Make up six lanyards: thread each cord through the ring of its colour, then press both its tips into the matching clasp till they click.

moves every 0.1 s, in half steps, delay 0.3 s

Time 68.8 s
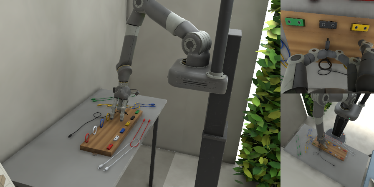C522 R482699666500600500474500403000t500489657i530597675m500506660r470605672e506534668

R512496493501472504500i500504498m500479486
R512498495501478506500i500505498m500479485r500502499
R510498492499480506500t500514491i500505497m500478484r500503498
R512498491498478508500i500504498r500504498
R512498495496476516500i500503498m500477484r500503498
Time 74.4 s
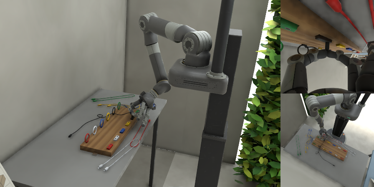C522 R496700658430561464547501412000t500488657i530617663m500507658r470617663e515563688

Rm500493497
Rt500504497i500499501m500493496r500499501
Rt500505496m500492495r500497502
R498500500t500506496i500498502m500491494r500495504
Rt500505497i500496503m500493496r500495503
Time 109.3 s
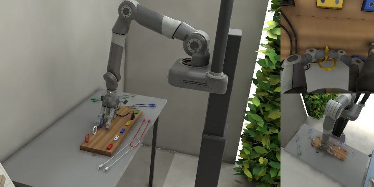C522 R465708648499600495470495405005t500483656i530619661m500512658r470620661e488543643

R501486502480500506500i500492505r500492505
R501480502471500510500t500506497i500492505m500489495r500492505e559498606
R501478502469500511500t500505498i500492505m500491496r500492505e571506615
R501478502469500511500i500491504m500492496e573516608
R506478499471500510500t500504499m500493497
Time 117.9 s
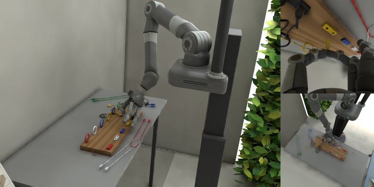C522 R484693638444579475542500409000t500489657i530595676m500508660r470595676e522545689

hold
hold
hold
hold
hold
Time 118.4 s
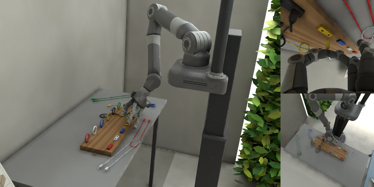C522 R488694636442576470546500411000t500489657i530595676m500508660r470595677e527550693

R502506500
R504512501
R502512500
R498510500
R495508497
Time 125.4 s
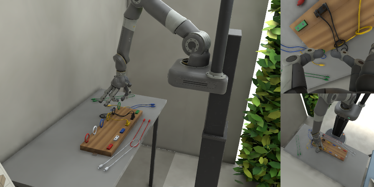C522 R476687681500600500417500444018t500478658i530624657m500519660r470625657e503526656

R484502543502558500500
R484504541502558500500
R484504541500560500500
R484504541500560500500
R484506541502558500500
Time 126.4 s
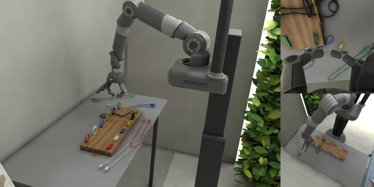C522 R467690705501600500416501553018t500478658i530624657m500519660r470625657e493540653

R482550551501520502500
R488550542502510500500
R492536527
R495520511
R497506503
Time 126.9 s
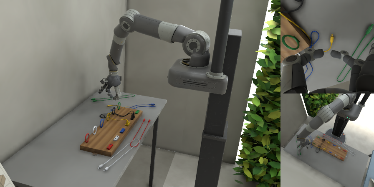C522 R463699717501600499437501578018t500478658i530624657m500519660r470625657e489558656

R500502502
hold
hold
R499510498
R499520498
R499532498500498500500
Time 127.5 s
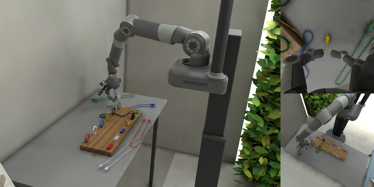C522 R461705721501600500439500579018t500478658i530624657m500519660r470625657e490565659

R496536499500496502500
R498532500
R500522500t500505500m500496500
R500516500500500500500t500506500m500495500
R500510500
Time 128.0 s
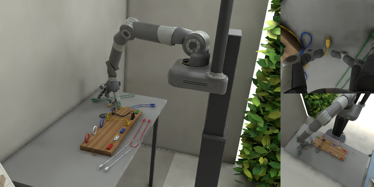C522 R461711721500600500437500578018t500478658i530624657m500519660r470625657e490570660

Rt500504500m500495500
R500504500t500503500m500496500
Rt500503500m500496500
Rt500503500m500496500
Rt500503501m500496501
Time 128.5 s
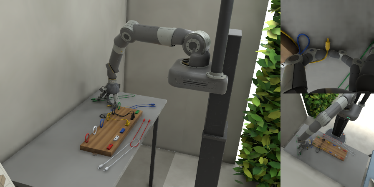C522 R460715721500600500437500578007t500484658i530624657m500514660r470625657e490573661

Rt500504501m500496501
Rm500496500
Rt500504500m500495500
Rt500505500m500494500
Rt500504497i500499501m500492496r500499501
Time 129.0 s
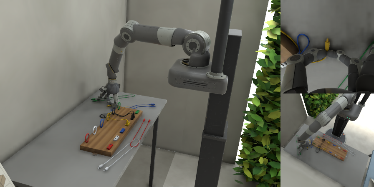C522 R460715721500600500437500578000t500487658i530624657m500509660r470625657e490573661

R502502499t500514490i500496504m500477484r500495505
R502496499t500523482i500493506m500465470r500493506
R502478499t500526479i500492507m500462465r500493506
R500460500t500525480i500490508m500463466r500492506
R498448500t500523483i500492506m500466471r500492506
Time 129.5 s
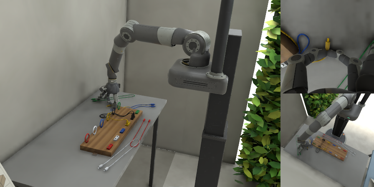C522 R460714721500600500437500578000t500488659i530624658m500508661r470624658e490573661

R500444500t500522483i500493505r500492506
R500454500t500523482m500465469r500492505
R500470500r500492505
R502486500m500464468r500492505
Ri500499501r500492504
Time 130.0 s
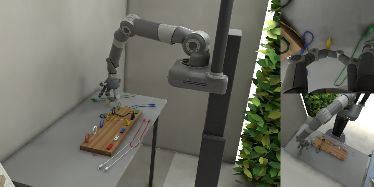C522 R460704721500600500437500578000t500489658i530611668m500508661r470612667e490563659

Rr500494503
hold
R498498500r500496502
R497490495r500496502
R496478491500498500500
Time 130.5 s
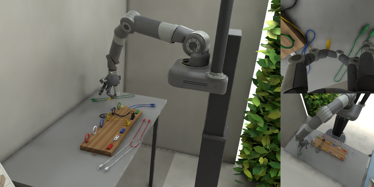C522 R461700721500600500437500578000t500489658i530608670m500508661r470600674e490560659

R491458479500496500500r500497501
R485444468500490500500t500521484m500467473r500497501e492452463
R478438454500480500500t500518487i500498501m500471478r500495502e494446457
R472444444500468498500t500516489i500499500m500475482r500495502
R473458442500456498500t500518487i500501499m500471478r500498501
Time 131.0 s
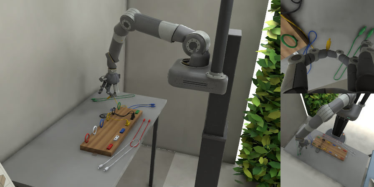C522 R459694718500600500436500577000t500489658i530606672m500508661r470596676e490555656

R471474440498446500500t500521485i500505497m500468474r500501499
R471486440498442500500t500523482m500465470r500503499
R471490440499442498500t500525480m500462466
R471494440499442498500r500502499
R473498440500442500500
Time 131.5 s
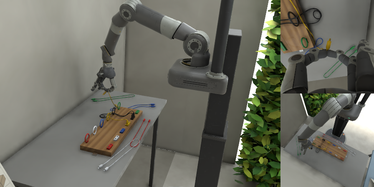C522 R452681704500600500413500550000t500489659i530601674m500508661r470591678e490541646

R475500441500444500500t500525480i500501499
R475498439498444500500
R480498438498442500500
R488500436500442500500e499484477
R497500436500444500500e502482476
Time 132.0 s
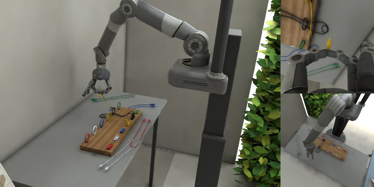C522 R445680687500600500400500496000t500490658i530607671m500508661r470594676e490536641

R505500437502444500500
R518500443503444503500
R527500445506444508500
R538500451509444512500
R545498459511446515500
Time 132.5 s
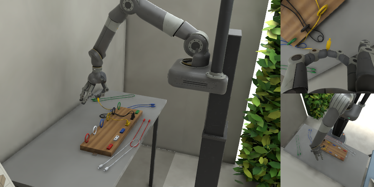C522 R442680669501600501418501443000t500490658i530603673m500508661r470594676e490531636

R551498469508446516500
R555500474508446518500
R557502476505446522500
R558502479503446521500
R558502483501446523500
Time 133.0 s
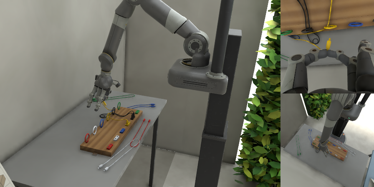C522 R453680657487599506459500409000t500490658i530603673m500508661r470594676e497521637

R560504481499448522500
R562508482494448523500
R562514480492450525500e571540624
R566526481490458526500e573564626
R566540481487468528500
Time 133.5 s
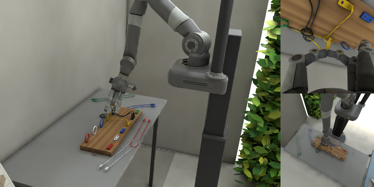C522 R468680651466594497510501400000t500490658i530603673m500508661r470594676e509518657

R558548483485480527500
R548550487486490523500
R532540493492496517500
R517526496496498509500
R507512497497500503500
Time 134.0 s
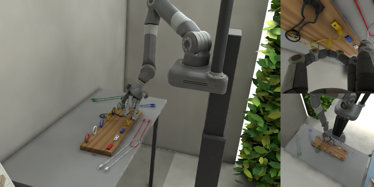C522 R485688644448582474544500410000t500490658i530603673m500508661r470594676e527536688

R502504499
hold
hold
hold
hold
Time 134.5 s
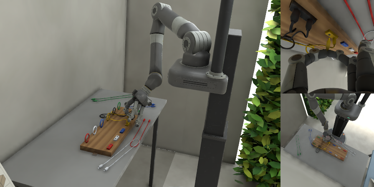C522 R489694643442575469546500411000t500490658i530603673m500508661r470594676e533548696

hold
hold
R498506500
R498512500
R496514499
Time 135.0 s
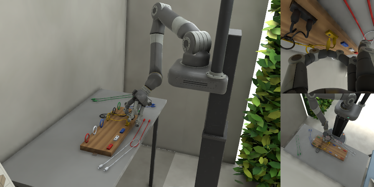C522 R489694643442575470546500411000t500490658i530603673m500508661r470594676e533548696

R495512497
R493510496
R493508496
R493506496
R493506496t500524481m500463467
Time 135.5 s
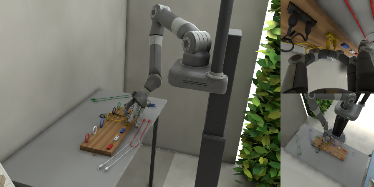C522 R489696643442575470546500411000t500490658i530603673m500508661r470594676e532551696

R495506497t500521484i500502498m500467473r500496502
R495506497t500518487i500499500m500471478r500491503
R499506498500500502500t500515489m500475482r500491503
R502504500499500504500t500512492i500504497m500480487r500497501
R509500504496500507500t500511493i500509494m500482489r500505498
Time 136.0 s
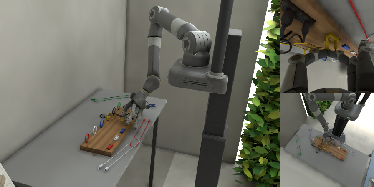C522 R487698641442575470546500411000t500490658i530603674m500508661r470594676e530553696

R515498506495500511500i500512493m500481488r500511496
R517500506492500515500t500512492i500513492m500481487r500512495
R519502507492500517500t500513491i500512492m500480486r500511495
R515502506492500515500i500509494m500479486r500509496e556538525
R512502503493500513500m500479485e545534519
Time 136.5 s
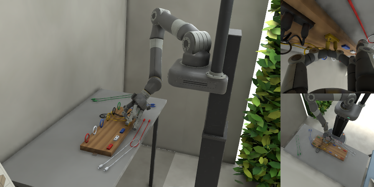C522 R488699642438572468546500411000t500489659i530600675m500508661r470591677e534557699

Ri500503498r500499500
R502500500i500499501r500495503
Rt500514491i500497502m500478485r500494503
Rt500514490i500497502m500477484r500495503
Rt500515489m500477483r500496502
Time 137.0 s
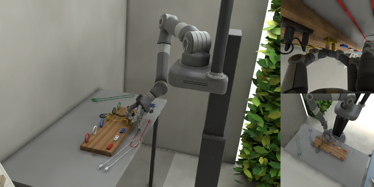C522 R491699643430562464546500411000t500489659i530612667m500508661r470603672e546564704

Ri500498501m500476482r500497501
Rt500516489m500475482
R500498500t500517488i500497501m500474481r500499500
R502494500i500496502m500474480
R502490500i500495503m500473479
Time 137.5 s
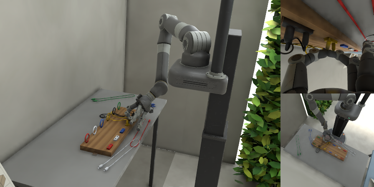C522 R491699643430562464546500411000t500489659i530608670m500507661r470596676e546564704

R502490500t500518487i500494503m500472479
R500492500m500472478
R500496500500500502500t500519486m500471477
Ri500496501m500470477
Ri500496502m500470476
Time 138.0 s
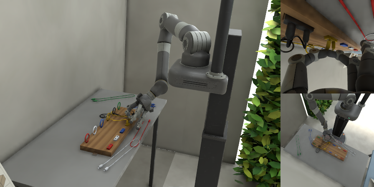C522 R491697643430562464546500411000t500489659i530603673m500507661r470595676e546563704

Rt500520485m500469475
hold
R504500501t500521484i500499500m500468474
R504496501500500498500m500468473
R500490500501500494500m500467473
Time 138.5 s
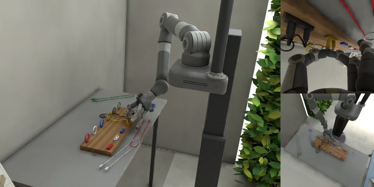C522 R491697643430561464546500411000t500489659i530596676m500507661r470595676e546562704

R494488499505500489500t500522483m500466472
R488490497510500484500m500466471
R486492497511500480500i500501500
R488492497508500481500t500523482m500465470
R492494498505500487500m500465469
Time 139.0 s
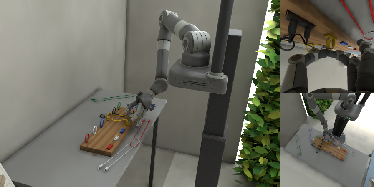C522 R492695643432564464546500411000t500490659i530595676m500508661r470595676e544558703

Rt500524481m500464468r500501500
hold
Rm500463467
Rt500524480
Rt500525480m500462466
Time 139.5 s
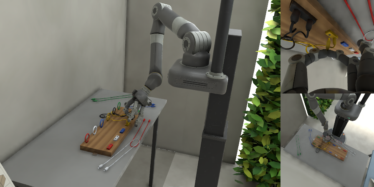C522 R489694643442575469546499411000t500490659i530596676m500508661r470595676e534548696

R499502498m500462465r500499500
R499506498t500525479i500499500
R497510497
R495514497
R495514495
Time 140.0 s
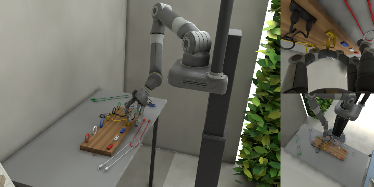C522 R489694643442575469546499411000t500490659i530596676m500508661r470596676e533548696

R495510497
R493506496
R493506496
R493506496
R493506496
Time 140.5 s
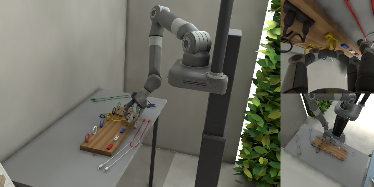C522 R488697642442575469546499411000t500490659i530595676m500508661r470595676e532552696

R495504497t500524481i500499501m500463467r500499501
R495504497t500521483i500495502m500466472r500495502
R495504497t500519486i500491503m500470477r500491503
Rt500517488i500495502m500473480r500494502
Rt500519486i500501500m500470477r500501500
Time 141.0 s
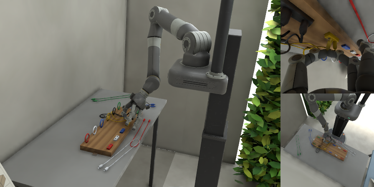C522 R486699641442575469546499411000t500490659i530595676m500508661r470595676e530554696

R498502500502500500500t500521484i500504499m500467473r500504499
Rt500524481i500504498m500464468r500505498
Rt500525479i500503499m500462464
hold
R500502500i500502499m500462465
